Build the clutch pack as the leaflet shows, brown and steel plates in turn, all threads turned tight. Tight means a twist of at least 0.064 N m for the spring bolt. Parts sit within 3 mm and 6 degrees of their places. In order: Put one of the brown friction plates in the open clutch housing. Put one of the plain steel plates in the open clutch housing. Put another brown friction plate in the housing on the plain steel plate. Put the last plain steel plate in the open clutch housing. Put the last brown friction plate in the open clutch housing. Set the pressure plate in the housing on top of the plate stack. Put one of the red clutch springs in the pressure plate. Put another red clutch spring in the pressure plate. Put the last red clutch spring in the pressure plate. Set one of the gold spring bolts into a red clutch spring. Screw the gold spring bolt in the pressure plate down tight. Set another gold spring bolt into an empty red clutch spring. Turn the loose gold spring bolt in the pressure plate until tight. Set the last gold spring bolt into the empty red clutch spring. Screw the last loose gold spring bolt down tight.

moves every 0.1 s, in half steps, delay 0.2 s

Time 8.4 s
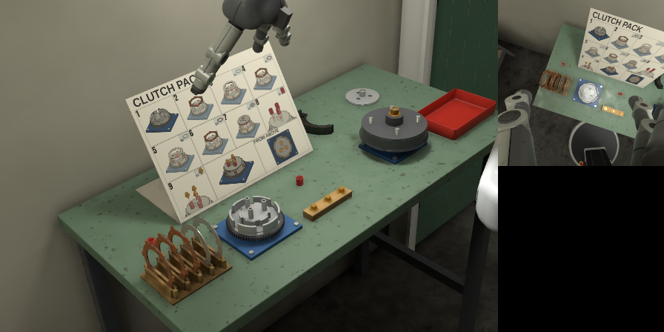C533 R483619517463589525556500583152t500407676i530625657m500590678r470625657e604533488

hold
R500502500
R500508500e501508496
R500518500e501518496
R500528500e501530498
R501536502501500502500e502538499
R500544500e502542499
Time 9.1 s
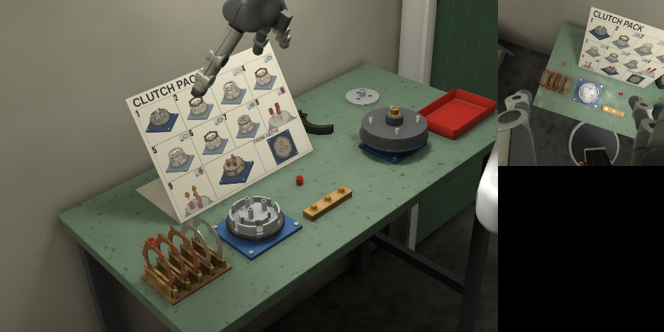C533 R483622517463589525556500583152t500407676i530625657m500590678r470625657e604537488

R500552500e498542501
R500550500e496542501
R500542500e498540501
R500538500e500540500
R500540500e500540500
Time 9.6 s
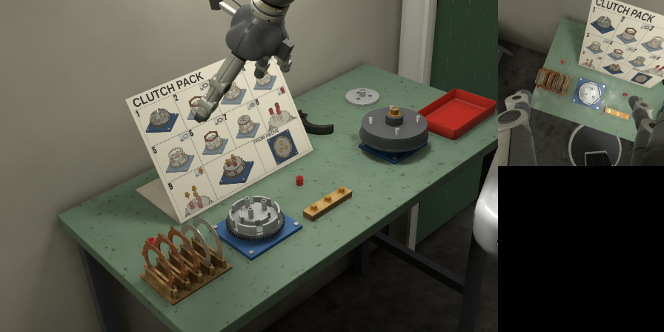C533 R483635517462589526556500583152t500407676i530625657m500590678r470625657e604548488

R500540500e500540500
R500540500e500540500
R500538500e500540500
R500540500e500540500
R500538500e500540500
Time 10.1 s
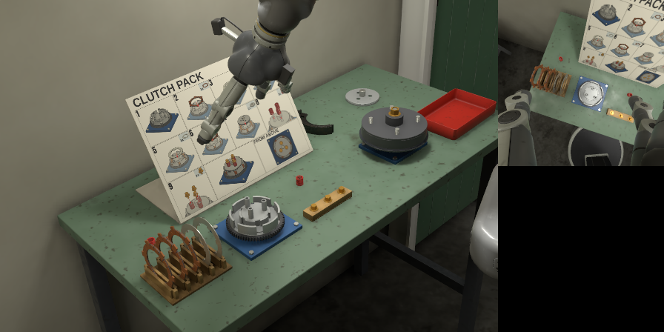C533 R483646517462589525556500583152t500407676i530625657m500590678r470625657e604559488

R500540500e500540500
R500538500e500540500
R500538500e500540500
R500538500e500540500
R502538499e500540500
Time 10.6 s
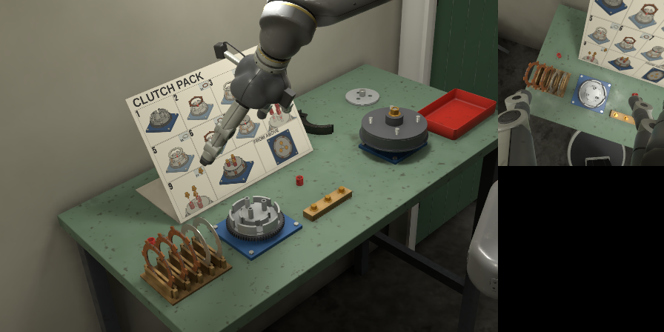C533 R483657517462589525556500583152t500407676i530625657m500590678r470625657e604570488

R500540500e500540500
R501540502e500540500
R501538502e500540500
R500538500e500540500
R500538500e500540500
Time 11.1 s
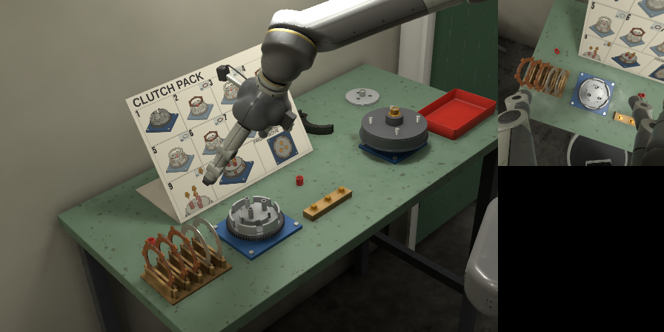C533 R483669517462589525556500583152t500407676i530625657m500590678r470625657e604581488

R500534500e502540499
R500524500e502534499
R502512499e502520499
hold
hold
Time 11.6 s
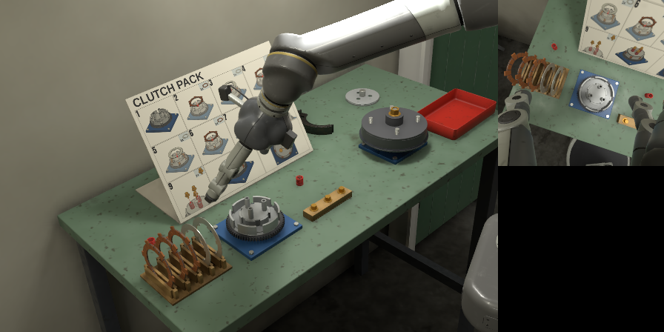C533 R483676517462589525556500583152t500407676i530625657m500590678r470625657e604590488

hold
hold
R486500494483520498500t500507500m500494500
R469500486466538497500t500512500m500488500
R458506483455548496500t500511500m500489500
R460512482453552496500t500509499m500490499
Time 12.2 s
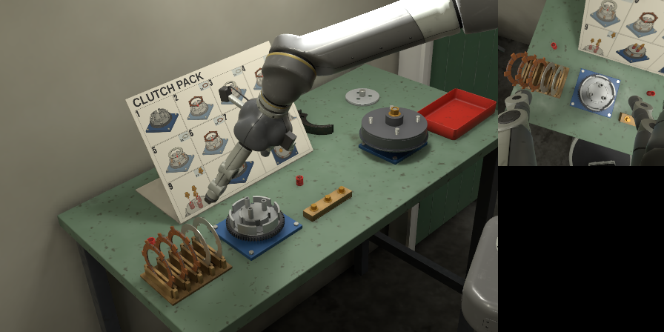C533 R481676515465591521564507577151t500412677i530625657m500586679r470625657e599591488

R462518483451554497500t500507499m500496499
R464522483451554497500t500506500m500496500
R465526485452552499500t500498501i500499501m500495501r500499501
R467528484452552499500t500506502i500495505m500480502r500495505
R467528484451554497500t500502500i500500501m500499500r500500501
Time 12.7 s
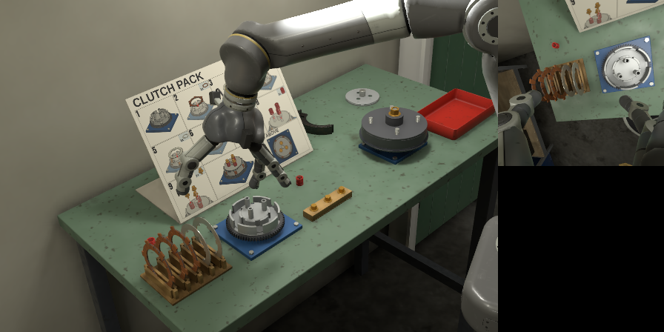C533 R471681510473596494592528528126t500424676i530625657m500574678r470625657e583597492

R467528486451554497500t500508500i500499501m500492500r500499501
R469530486452554499500t500500499i500502498m500509499r500502498
R469528486452554499500t500499499
R468526482452554499500i500503497m500507499r500503497
R468524482454552498500
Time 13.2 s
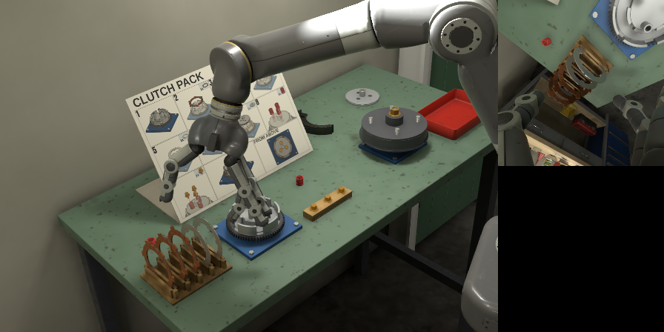C533 R461688505466588467591523466116t500428677i530622659m500567679r470622659e574601497

R470518483458548499500i500504497r500504497
R475512486465540499500
R487506491479524500500i500502498r500502498
R496502499
hold
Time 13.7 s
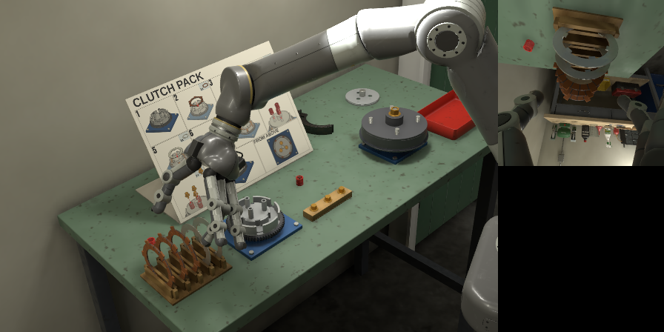C533 R453693500450573454566499425121t500427676i530625657m500571678r470625657e572603499

hold
R502524499
R501546498
R499558498
R500558500
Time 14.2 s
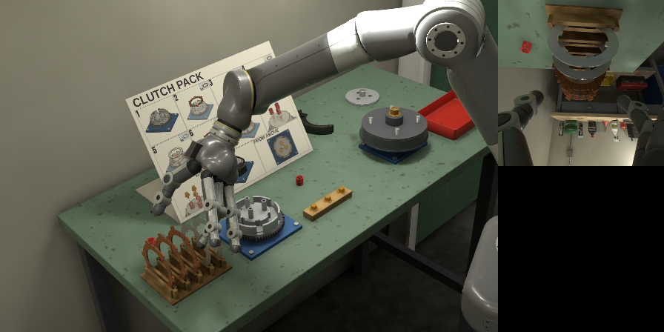C533 R453696500449573454566499425121t500427676i530625657m500571678r470625657e570604499

R500550500
R499540498
R502522499
R502508501
hold
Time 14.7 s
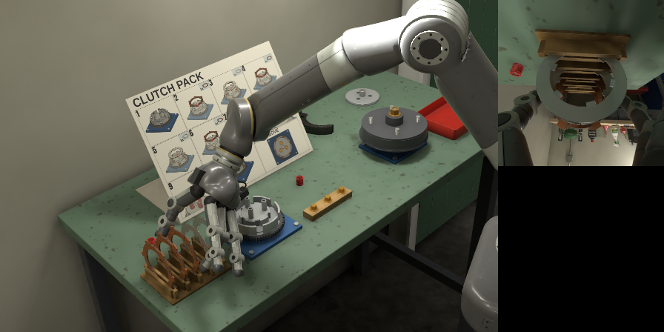C533 R452710499450573454566499425121t500427676i530625657m500571678r470625657e566607501

hold
Rt500504500m500496500
Rt500505500m500495500
Rm500495500
Rm500495500
Rt500502500m500495500
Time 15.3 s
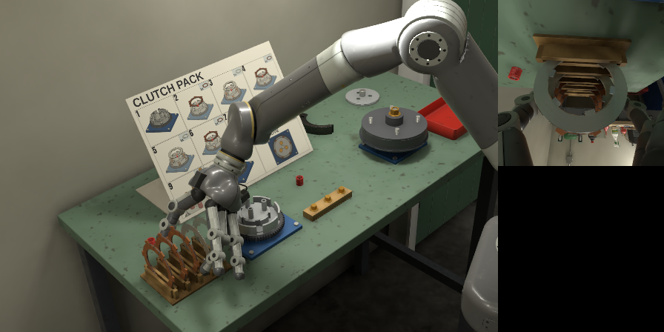C533 R453710500449573454566499425114t500430676i530625657m500568678r470625657e566607501

Rt500502500m500495500
Rt500503500m500495500
Rt500501500i500498502r500498502
R500498500i500494505r500494505
R500486500t500503500m500495500
R500474500t500504500i500495504r500495504
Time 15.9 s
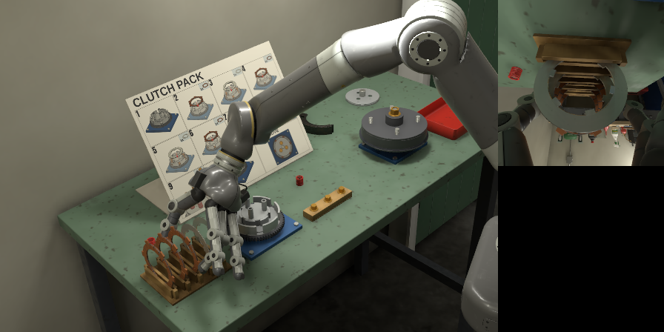C533 R453710499449573454566499425108t500431676i530621660m500563678r470621660e566607501

R500466500i500494504r500494504
R500460500
R502444499501498502500
R502428499505492503500i500498502r500498502
R505426503521476509500
